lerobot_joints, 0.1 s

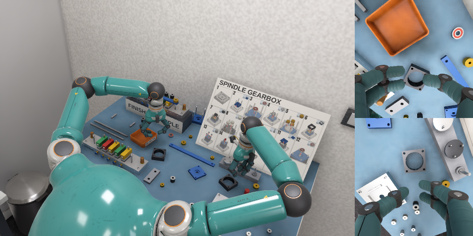R joints 133 87 -92 109 111 -90 75, 477 -275 115, 0 0 -100, 90 -43 0, 16, tips 0 -17 146, 12 16 147, -12 17 147. L joints 122 64 -76 104 -75 93 26, 492 134 87, 0 0 -100, 74 -67 0, 25, tips 0 22 129, 12 -21 130, -12 -21 130. Torso joints 378. Base. Camera -378 -455 1014, 69 38 -62, 53 -85 7
{"right_j1.pos": 133.2, "right_j2.pos": 86.5, "right_j3.pos": -91.6, "right_j4.pos": 108.7, "right_j5.pos": 110.9, "right_j6.pos": -90.0, "right_j7.pos": 74.8, "right_grip.pos": 13, "right_thumb_x.pos": 0.0, "right_thumb_y.pos": -16.9, "right_thumb_z.pos": 145.8, "right_index_x.pos": 11.5, "right_index_y.pos": 16.2, "right_index_z.pos": 146.8, "right_middle_x.pos": -11.5, "right_middle_y.pos": 16.5, "right_middle_z.pos": 146.6, "left_j1.pos": 121.6, "left_j2.pos": 63.6, "left_j3.pos": -75.6, "left_j4.pos": 104.1, "left_j5.pos": -75.2, "left_j6.pos": 92.8, "left_j7.pos": 25.9, "left_grip.pos": 20, "left_thumb_x.pos": 0.0, "left_thumb_y.pos": 21.6, "left_thumb_z.pos": 129.0, "left_index_x.pos": 11.5, "left_index_y.pos": -21.1, "left_index_z.pos": 130.4, "left_middle_x.pos": -11.5, "left_middle_y.pos": -20.8, "left_middle_z.pos": 130.2, "t1.pos": 378.1, "forward.pos": 0.0, "left.pos": 0.0, "turn_left.pos": 0.0}

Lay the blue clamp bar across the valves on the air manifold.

{"right_j1.pos": 133.0, "right_j2.pos": 86.5, "right_j3.pos": -91.5, "right_j4.pos": 108.6, "right_j5.pos": 110.6, "right_j6.pos": -90.1, "right_j7.pos": 74.7, "right_grip.pos": 13, "right_thumb_x.pos": 0.0, "right_thumb_y.pos": -16.9, "right_thumb_z.pos": 145.8, "right_index_x.pos": 11.5, "right_index_y.pos": 16.2, "right_index_z.pos": 146.8, "right_middle_x.pos": -11.5, "right_middle_y.pos": 16.2, "right_middle_z.pos": 146.5, "left_j1.pos": 122.3, "left_j2.pos": 59.2, "left_j3.pos": -76.5, "left_j4.pos": 100.6, "left_j5.pos": -76.0, "left_j6.pos": 92.1, "left_j7.pos": 33.7, "left_grip.pos": 23, "left_thumb_x.pos": 0.0, "left_thumb_y.pos": 23.8, "left_thumb_z.pos": 128.9, "left_index_x.pos": 11.5, "left_index_y.pos": -22.0, "left_index_z.pos": 130.7, "left_middle_x.pos": -11.5, "left_middle_y.pos": -21.7, "left_middle_z.pos": 130.5, "t1.pos": 378.7, "forward.pos": 0.0, "left.pos": -0.1, "turn_left.pos": 0.0}
